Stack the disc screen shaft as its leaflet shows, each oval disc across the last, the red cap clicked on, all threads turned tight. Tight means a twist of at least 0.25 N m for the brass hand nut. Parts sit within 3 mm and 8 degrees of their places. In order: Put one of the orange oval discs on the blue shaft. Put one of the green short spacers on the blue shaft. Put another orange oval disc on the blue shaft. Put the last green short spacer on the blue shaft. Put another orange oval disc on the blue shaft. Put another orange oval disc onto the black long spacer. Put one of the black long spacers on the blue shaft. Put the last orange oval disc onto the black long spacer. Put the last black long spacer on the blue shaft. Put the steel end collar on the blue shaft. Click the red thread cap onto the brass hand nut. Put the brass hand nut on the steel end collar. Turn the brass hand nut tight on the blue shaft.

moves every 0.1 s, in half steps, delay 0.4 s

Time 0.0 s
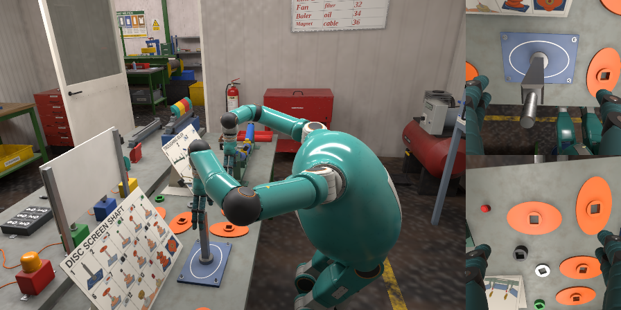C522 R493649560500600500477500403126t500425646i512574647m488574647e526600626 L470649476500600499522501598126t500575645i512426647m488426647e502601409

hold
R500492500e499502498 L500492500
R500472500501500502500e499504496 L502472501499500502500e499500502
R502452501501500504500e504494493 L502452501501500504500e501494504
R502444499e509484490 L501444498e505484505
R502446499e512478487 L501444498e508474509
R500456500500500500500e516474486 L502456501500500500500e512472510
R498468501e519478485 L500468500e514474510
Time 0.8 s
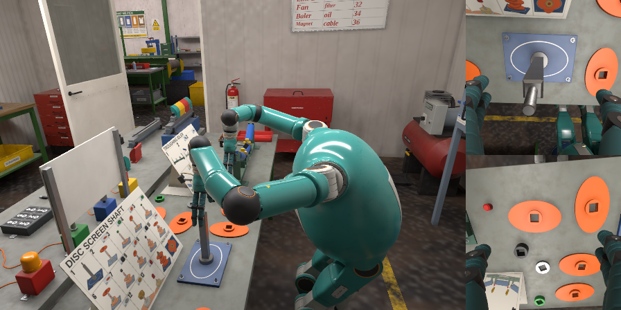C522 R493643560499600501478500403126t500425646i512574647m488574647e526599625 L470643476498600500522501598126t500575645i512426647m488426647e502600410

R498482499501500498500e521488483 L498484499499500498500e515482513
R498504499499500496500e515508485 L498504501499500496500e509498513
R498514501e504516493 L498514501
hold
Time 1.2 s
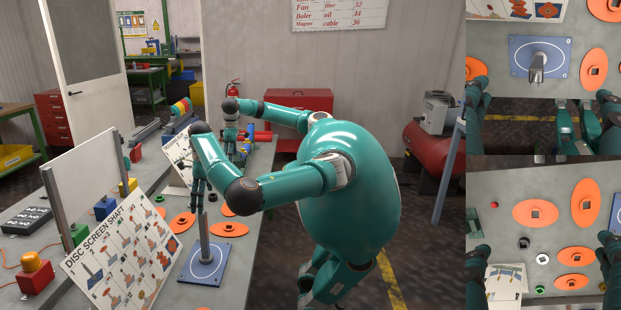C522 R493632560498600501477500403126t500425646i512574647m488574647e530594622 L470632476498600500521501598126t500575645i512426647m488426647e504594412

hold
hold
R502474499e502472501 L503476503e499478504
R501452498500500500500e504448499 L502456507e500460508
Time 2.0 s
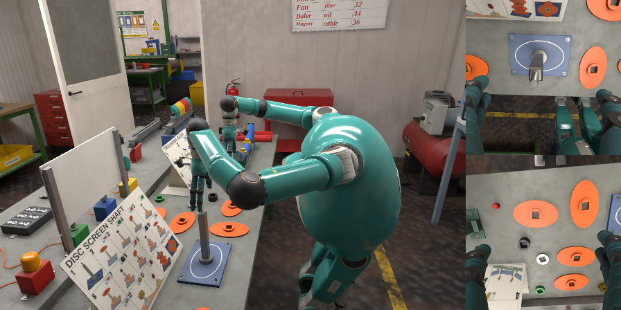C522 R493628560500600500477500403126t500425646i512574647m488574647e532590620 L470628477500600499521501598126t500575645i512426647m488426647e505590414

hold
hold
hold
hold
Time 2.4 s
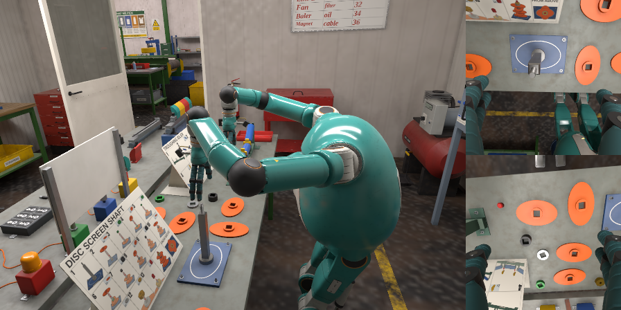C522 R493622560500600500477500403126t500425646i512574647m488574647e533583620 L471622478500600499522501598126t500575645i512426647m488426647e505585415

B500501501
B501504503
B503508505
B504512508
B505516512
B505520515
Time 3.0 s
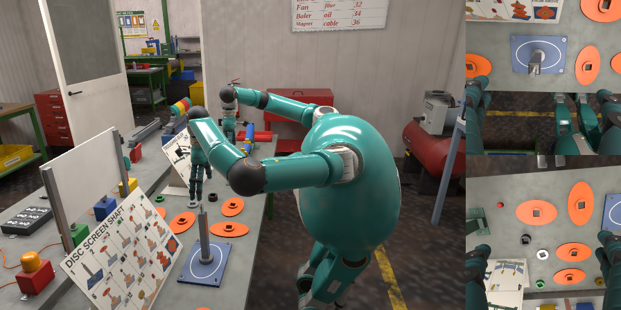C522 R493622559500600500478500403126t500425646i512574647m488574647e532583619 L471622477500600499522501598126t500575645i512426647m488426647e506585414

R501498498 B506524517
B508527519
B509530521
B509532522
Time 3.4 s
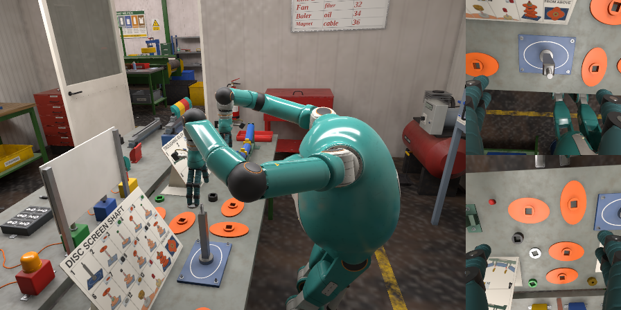C522 R488622550500600500481500402126t500425646i512574647m488574647e525583611 L468622466500600499518501598126t500575645i512426647m488426647e506585405

B509534523
B510536525
B510537526
B510537527
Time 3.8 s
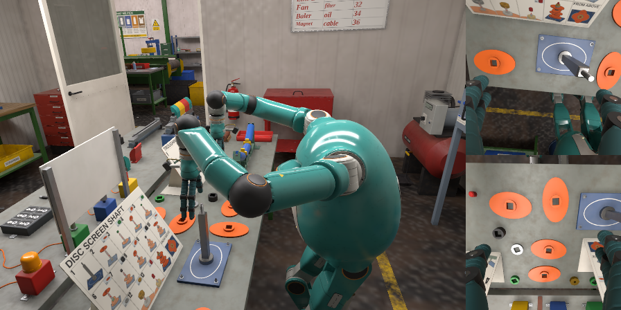C522 R479622531500600500487500401126t500425646i512574647m488574647e513583594 L465622447500600499512501599126t500575645i512426647m488426647e506585388

B510538527
B510537527
B510537526
B510535525
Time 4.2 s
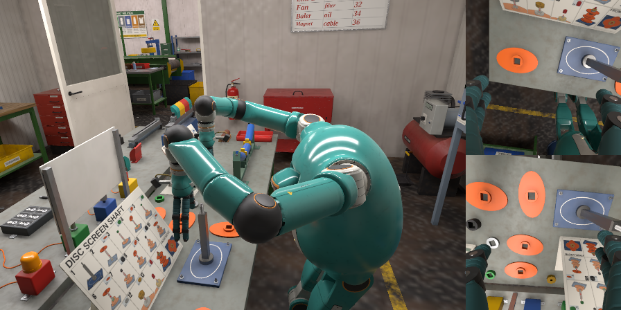C522 R471622507500600500495500400126t500425646i512574647m488574647e499583572 L464622421500600499504501600126t500575645i512426647m488426647e509585366

B510533523
B509531522
B508529520
B507526519
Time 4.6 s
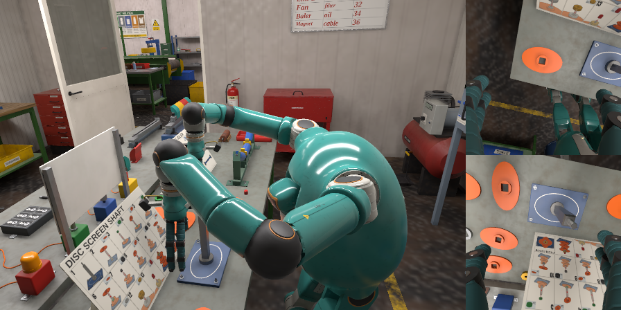C522 R464622481500600500503500400126t500425646i512574647m488574647e487583549 L464622396500600500496500600126t500575645i512426647m488426647e514584345

B506523516
B505519513
B505515511
B504511508
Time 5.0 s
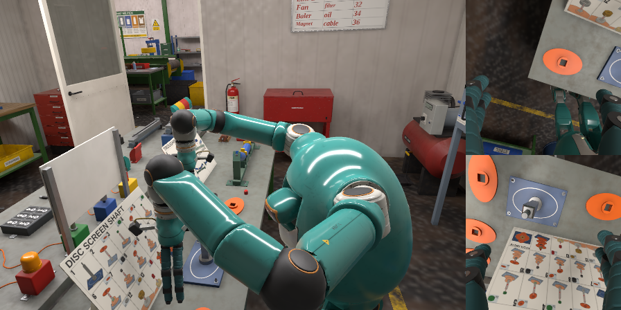C522 R461622461500600500510500400126t500425646i512574647m488574647e479583531 L465622376500600500490500599126t500575645i512426647m488426647e518584328

B502507505
hold
hold
hold
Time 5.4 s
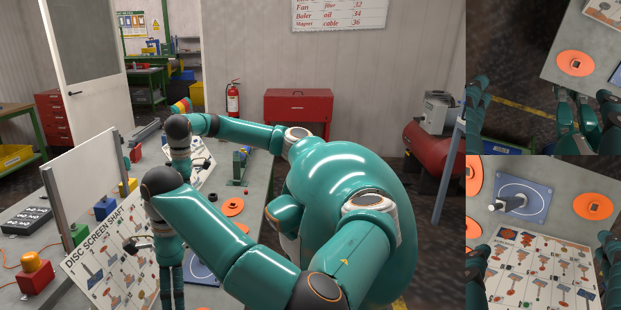C522 R459622450500600500513500401126t500425646i512574647m488574647e475583520 L467622365500600500486500599126t500575645i512426647m488426647e521584319

hold
hold
hold
hold
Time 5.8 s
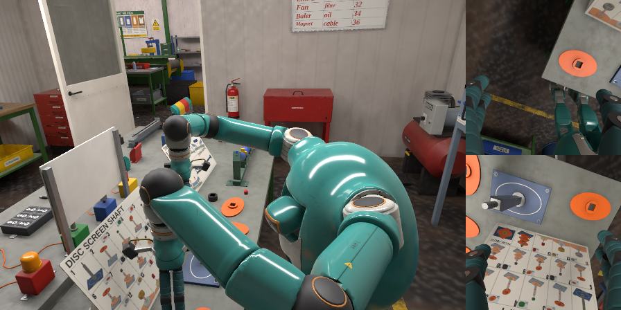C522 R459622450500600500513500401126t500425646i512574647m488574647e475583520 L467622365500600499486501599126t500575645i512426647m488426647e522584319

hold
R492508521501510502500t500507500i500493500m500493500e509484521 L501488513504482499500t500492500i500508500m500508500e501480502
R481520545503522505500t500512500i500488500m500488500e517482542 L501476527508462500500t500488500i500512500m500512500e500470506
R472528571504538509500t500511500i500489500m500489500 L502472538513446499500t500489500i500511500m500511500e498478508
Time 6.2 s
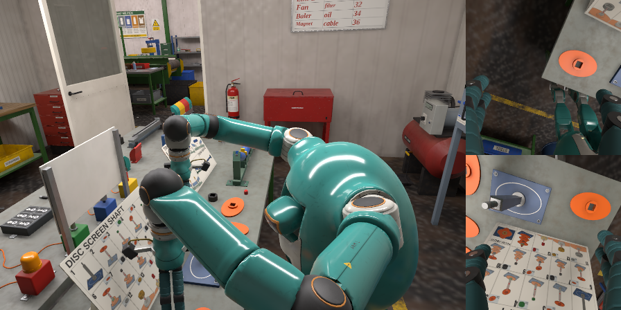C522 R459622450500600500513500401126t500425646i512574647m488574647e475583519 L467622365500600499486501599126t500575645i512426647m488426647e522584319

R467536588504552514500t500509499i500490499m500490499 L502476544515436498500t500491499i500511499m500511499
R462542597505560518500t500507500i500489500m500489500 L502490544516434494500t500493500i500511500m500511500
R460540599504566522500t500506500i500489500m500489500 L500502544519432493500t500494500i500511500m500511500
R460542597502572523500t500506500i500488500m500488500 L501520540519426491500t500494500i500512500m500512500
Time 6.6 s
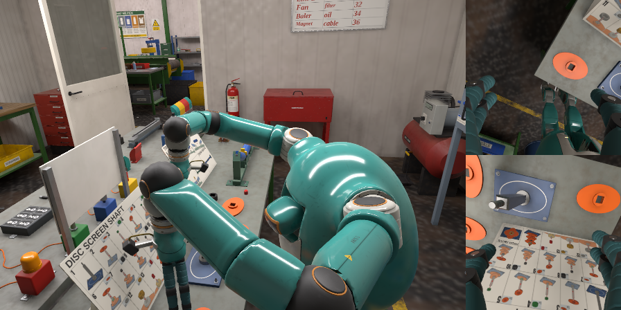C522 R455626459496600502497502400110t500435646i512563647m488563647e478581527 L467618370499600505462495592110t500565646i512437647m488437647e522580320

R462542597499574525500t500506500i500489500m500489500 L503534534520422487500t500493500i500512500m500512500
R463540595496576528500t500507500i500489500m500489500 L501542527521420483500t500493500i500512500m500512500
R463540595493578531500t500508500i500495500m500495500e541508553 L500544523522418479500t500492500i500505500m500505500
R463538593490576535500t500509500i500495500m500495500e540516549 L501544517523418477500t500491500i500505500m500505500
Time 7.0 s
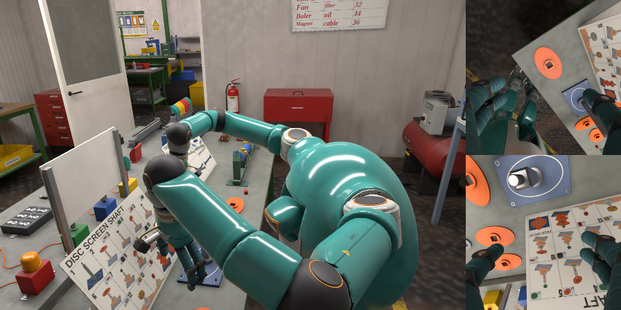C522 R446635480484598510449501414090t500443646i512551647m488551647e485584543 L467619380498598517420488559090t500557646i512449647m488449647e521580320

R464538592488576536500t500509500i500496500m500496500 L500544515524420474500t500491500
R465540588483574537500t500499500i500499500m500499500 L501546513523422471500t500502500i500501500m500501500
R463538587480574540500t500503499i500494499m500494499 L499544510523422469500t500497500i500506500m500506500
R464538590478572542500t500502500i500499500m500499500 L499544510524424465500t500497500i500501500m500501500
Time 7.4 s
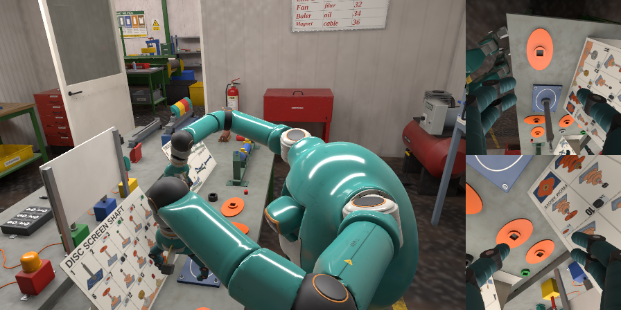C522 R438644502470593519412480457073t500452646i512542647m488542647e494587555 L467628385496595532400496499072t500548646i512459647m488459647e524584317

R464538590475570543500t500504500 L502546509525424461500t500496500
R465536588473568544500i500499500m500499500 L502544509524426459500t500500499
R464538590470566546500t500509499i500494499m500494499 L500544508525428457500t500497500
R463542593468564547500t500503500i500501500m500501500e528516520 L500546508525430455500
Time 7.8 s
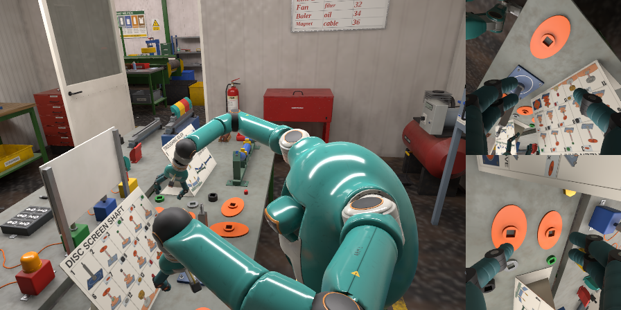C522 R429652522456586527413452513064t500456645i512537646m488537646e502592563 L467638388495589546420524445063t500544646i512463647m488463647e528589314

R463540595467560549500t500501500i500502500m500502500 L500546508524434453500t500497500
R462542597465558550500 L500548508525434449500
R460542597462554552500 L499546510525436447500
R460544597461550549500 L500550508526438445500
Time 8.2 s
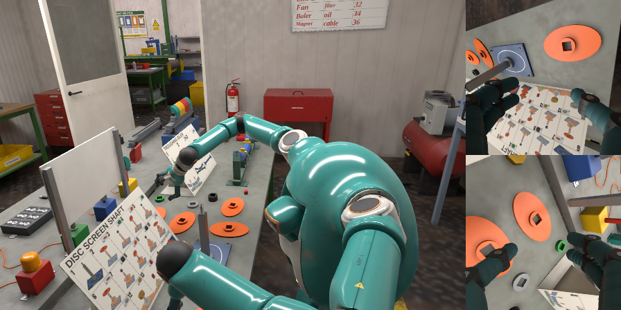C522 R421661542445576535452437561055t500462645i512535646m488535646e508596568 L467648391493581559471555421061t500541646i512462647m488462647e531594312

R460544597462544547500 L500550508527440443500e500522500
R460542599464540546500 L501554511527442441500e498524501
R461542593468534541500e508572494 L501554513528446439500
R468546576474526534500e510588488 L501560511526448437500
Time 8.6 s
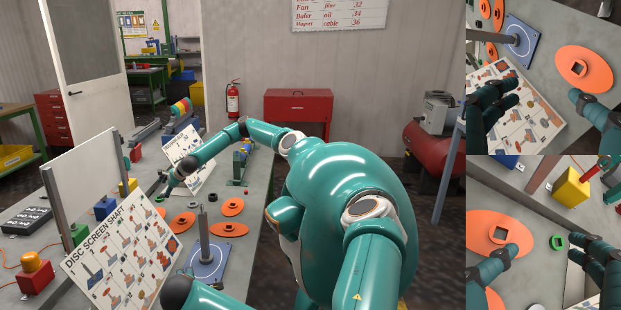C522 R412669564434563541506450586060t500461646i512538646m488538646e512603571 L468658393492571570533568434060t500539645i512462647m488462647e532600311

R479550559480520526500e509586484 L499562510527452435500
R489550532490510514500e505572483 L501564511526458439500
R495542511496504505500e502554484 L500562508521464448500
R499522502e503530488 L499552504513478468500
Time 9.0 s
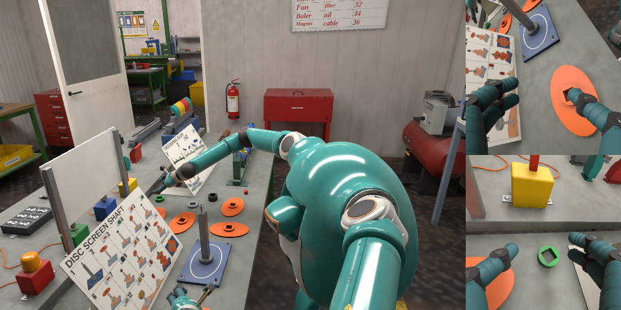C522 R404678584428553545539478589060t500461646i512538646m488538646e514618570 L468670396491560580583549473060t500539645i512462647m488462647e531607312

R500508500e502510494 L501544502505492489500
L502526501
L500512500498500499500
L498500499
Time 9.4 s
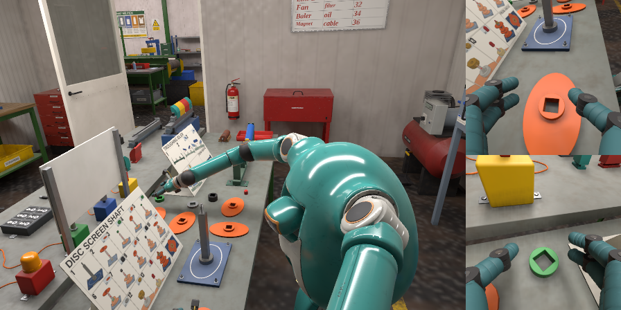C522 R403687588427550546545485588060t500461646i512538646m488538646e514630567 L468683398490550586599516502060t500539645i512462647m488462647e529617314

hold
R500502500 L502502501
R496514505 L504512509
R493530510e497536482 L506524516
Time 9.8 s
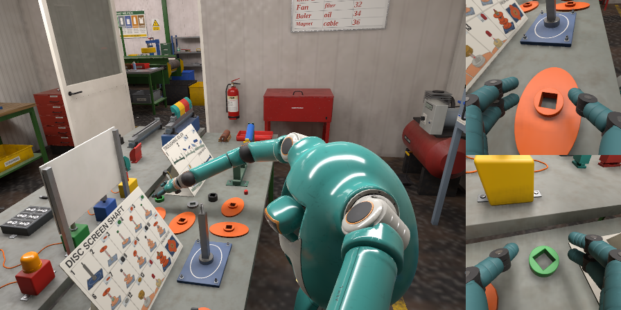C522 R403687588427550546545485588060t500461646i512538646m488538646e514630566 L468686398490550586599515503060t500539645i512462647m488462647e529619315

R493538510e500548477 L506530516
R497538510e500542477 L503530511
R498526506501500502500e499530481 L501528504
R502522501e500522485 L502524501
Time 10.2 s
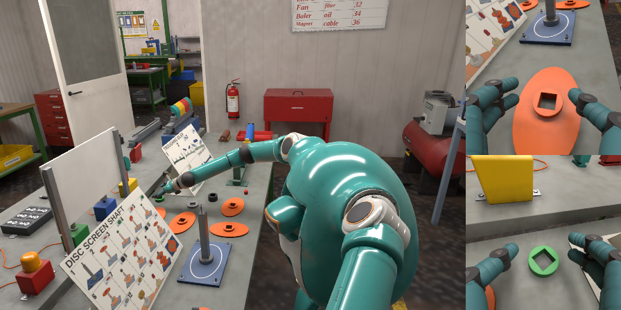C522 R402690589427550546545485588060t500461646i512538646m488538646e514633564 L468689400490550586599515503060t500539645i512462647m488462647e529621316

R502514499e500514492 L500514500
R500504500
hold
hold
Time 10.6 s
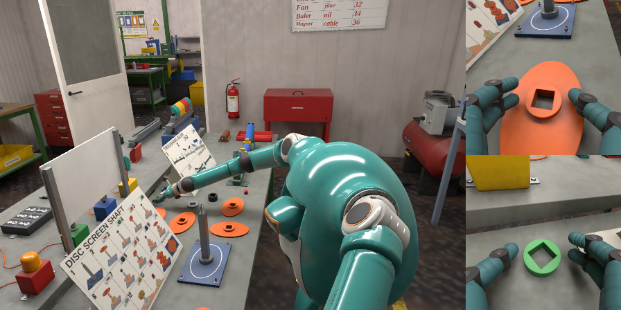C522 R401697590426550546545485588060t500461646i512538646m488538646e514640560 L469695401490550586599515503060t500539645i512462647m488462647e528625317

hold
hold
R498500501
Lt500501501
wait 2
Lt500499500m500511500
Lt500484500
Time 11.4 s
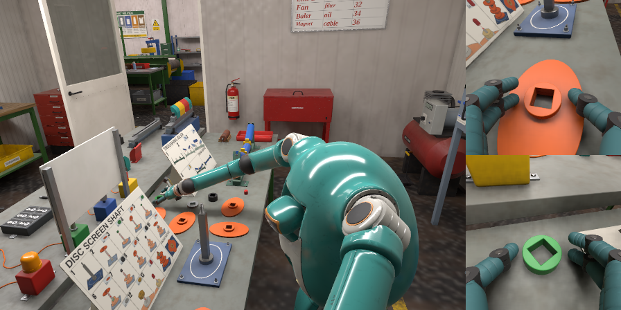C522 R402697590426550546545485588060t500461646i512538646m488538646e514641560 L469695401491550586599514503060t500539646i512462647m488462647e528626318

Lm500511500
Lm500511500
Lt500491499m500511499
Lt500491499m500512499
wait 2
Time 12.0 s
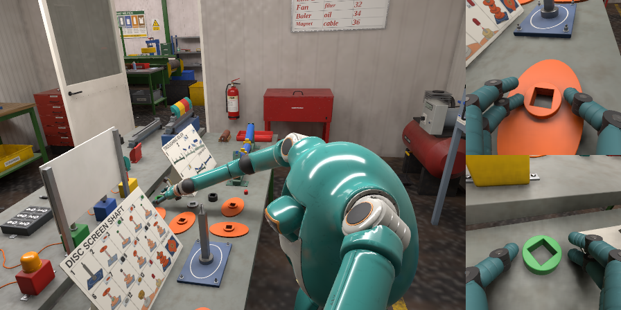C522 R401697590426550546545485588060t500461646i512538646m488538646e514641560 L469695401491550586599514503047t500530646i512462647m488469647e528626318

Lt500491498
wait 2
Rt500511500m500489500
hold
Rt500509500m500489500
Rm500491500
Rt500504499m500490500
